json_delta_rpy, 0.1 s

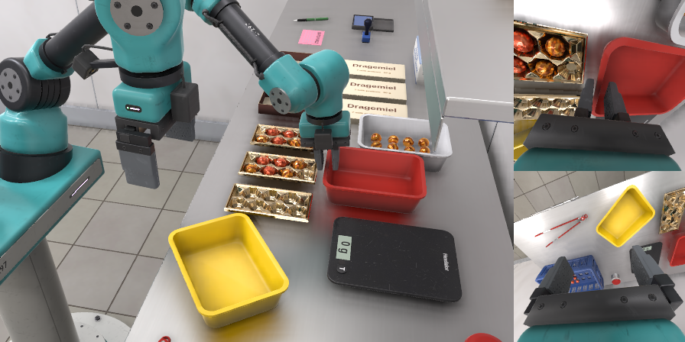R 612 -248 319, 0 0 -100, 0 100 0, 94. L 759 157 65, 15 2 -99, 98 11 15, 20. Camera 879 -713 677, -24 77 -59, 95 30 0

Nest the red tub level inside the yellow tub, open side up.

{"right": {"position": {"x": 0.0, "y": 0.1, "z": 0.0}}, "left": {"position": {"x": 0.4, "y": 0.0, "z": -3.8}, "grip": 0.18}}
